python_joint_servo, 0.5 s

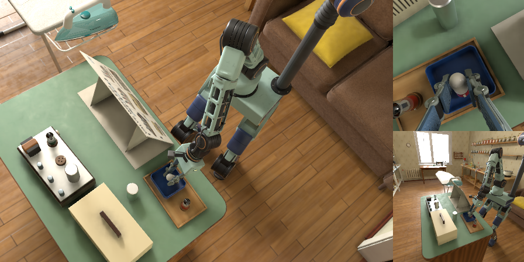R joints 5 27 21 124 -64 26 -84, 511 46 66, 35 -17 -92, -43 -90 0, 26. Torso joints 301. Camera 986 271 1511, -43 -17 -89, -63 76 16
arm.servo_j([0.087, 0.471, 0.374, 2.157, -1.109, 0.460, -1.473])
arm.gripper.move(0.026)
torso.move(0.301)

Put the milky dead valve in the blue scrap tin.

arm.servo_j([-0.153, 0.528, 0.163, 2.257, -1.820, 0.485, -0.685])
arm.gripper.move(0.023)
